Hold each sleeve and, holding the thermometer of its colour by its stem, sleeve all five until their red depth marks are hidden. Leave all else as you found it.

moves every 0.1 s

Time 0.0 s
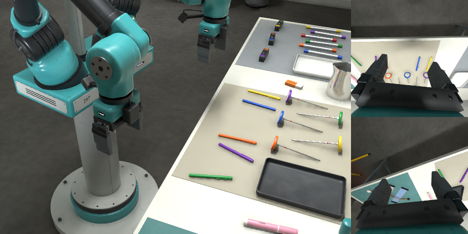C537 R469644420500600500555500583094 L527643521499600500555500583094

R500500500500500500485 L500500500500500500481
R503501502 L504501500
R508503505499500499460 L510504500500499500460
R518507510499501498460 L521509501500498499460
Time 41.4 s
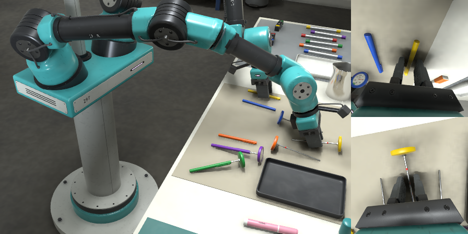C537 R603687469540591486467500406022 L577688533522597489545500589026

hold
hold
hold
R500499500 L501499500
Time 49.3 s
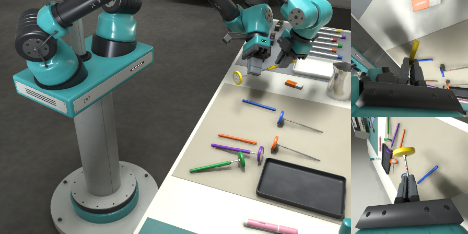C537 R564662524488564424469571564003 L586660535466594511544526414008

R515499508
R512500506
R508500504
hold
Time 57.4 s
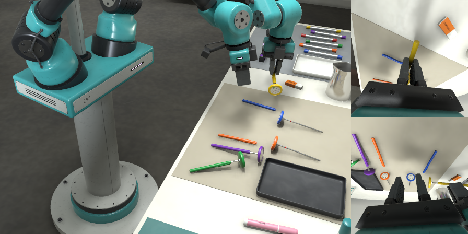C537 R551656502522597491514506599030 L581667534498600491600501491008

R485501476507513509500 L496504499496482496500
R486501477506512509500 L497504499495482496500
R491501485504509506500 L497504500495482496500
R494501489503506504500 L497504499495482497500
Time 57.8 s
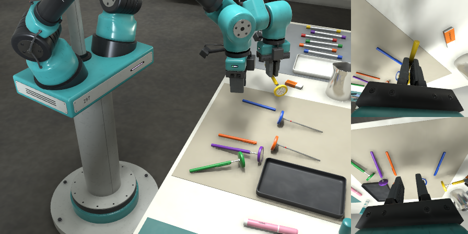C537 R546657494510599497530500596030 L579669534508599486598495520008

R497500495 L497503499495482497500
R499500498500501501500 L496503500494482497500
L496503500494482497500
L497504500494483498500
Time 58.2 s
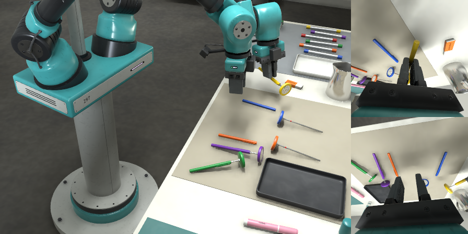C537 R545657493509600497531500595030 L578670534517597481589494546008

L497505500493483498500
L497506500493483498500
L497511499494486499500
L498517500494488499500
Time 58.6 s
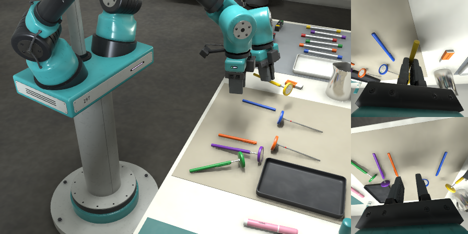C537 R545657493509600497531500595030 L577674534524594477576496565008

L498522500495490499500
L499525500496492500500
L500524500497495500500
L500517500498497500500
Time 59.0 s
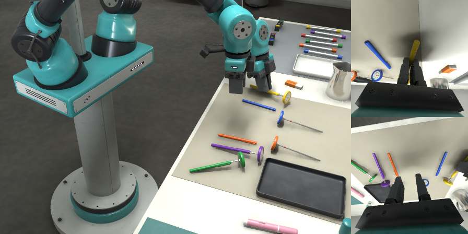C537 R545657493509600497531500595030 L577683534527593475569499573008

L500510500
L500504500
L500502501500500500516
hold
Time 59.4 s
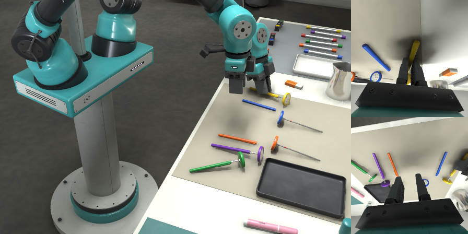C537 R545657493509600497531500595030 L577686534528593474568500574015

hold
hold
hold
hold
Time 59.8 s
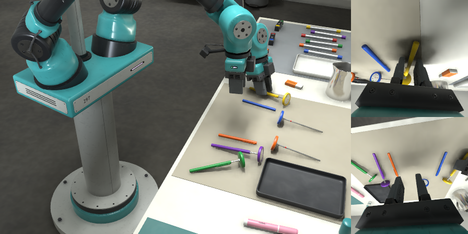C537 R545657493509600497531500595030 L577686534528593475568500574024

hold
hold
R497499495 L501494500500499500500
R493497489 L501485500500498501504
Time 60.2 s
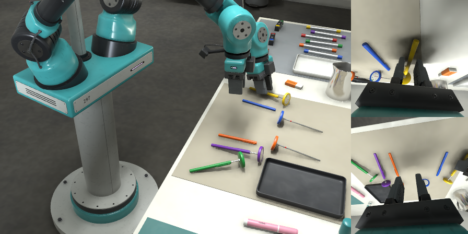C537 R544656492509600497531500595030 L577684534528593475567500574024

R487494481 L501473500501496502500
R483492475 L500465499502495502500
R482492473 L488471491503493503500
R484493476 L472486480504490504500
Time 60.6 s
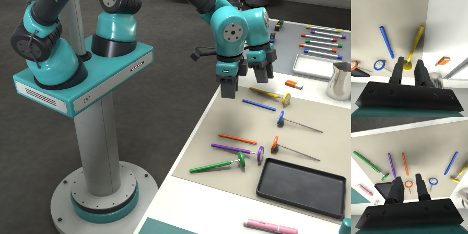C537 R537653481509600497531500595030 L573672531526595480560501580028

R487494481 L467495475504489504500
R492496487 L471499477503491504500
R497499494 L480501485502494503500
L486500490501496502500
